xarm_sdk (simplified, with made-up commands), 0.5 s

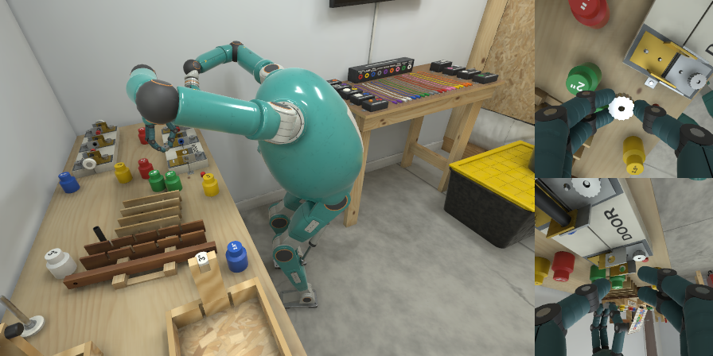R 422 -84 1003, 1 71 -71, -100 0 -1, 27, tips 0 -22 145, 12 22 147, -12 22 146. L 469 121 1004, 1 0 -100, -68 -74 0, 16, tips 0 17 145, 12 -17 146, -12 -17 147. Base. Camera 76 981 1443, 5 -82 -57, -100 0 -7
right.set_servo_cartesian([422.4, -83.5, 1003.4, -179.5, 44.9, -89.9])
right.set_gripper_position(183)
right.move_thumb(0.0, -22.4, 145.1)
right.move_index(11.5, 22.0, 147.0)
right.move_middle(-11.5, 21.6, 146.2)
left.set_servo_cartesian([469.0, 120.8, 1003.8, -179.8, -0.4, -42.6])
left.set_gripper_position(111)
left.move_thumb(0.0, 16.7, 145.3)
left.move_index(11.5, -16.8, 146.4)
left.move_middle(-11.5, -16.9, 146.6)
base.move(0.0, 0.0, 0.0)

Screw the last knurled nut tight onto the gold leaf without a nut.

right.set_servo_cartesian([422.9, -84.5, 1003.1, -179.6, 44.9, -89.9])
right.set_gripper_position(185)
right.move_thumb(0.0, -22.7, 145.2)
right.move_index(11.5, 21.9, 147.0)
right.move_middle(-11.5, 21.8, 146.2)
left.set_servo_cartesian([469.3, 119.8, 1003.8, -179.8, -0.4, -42.6])
left.set_gripper_position(12)
left.move_thumb(0.0, 7.6, 142.0)
left.move_index(11.5, -10.5, 144.3)
left.move_middle(-11.5, -8.6, 143.7)
base.move(-8.0, 37.8, -7.5)
